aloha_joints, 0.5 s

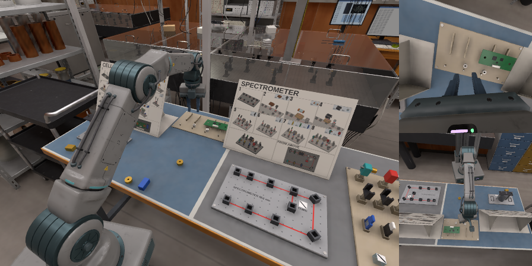R joints 15 46 4 59 -3 75 -16, 692 -146 113, 0 -1 -100, 9 -100 1, 30. Torso joints 485. Base. Camera -78 -333 595, 77 16 -62, 19 -98 -1
[0.260, 0.807, 0.072, 1.029, -0.060, 1.306, -0.280, 0.27, 0.485, 0.000, 0.000, 0.000]

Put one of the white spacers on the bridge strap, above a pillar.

[0.264, 0.810, 0.079, 1.033, -0.065, 1.300, -0.278, 0.27, 0.437, 0.000, 0.000, 0.000]
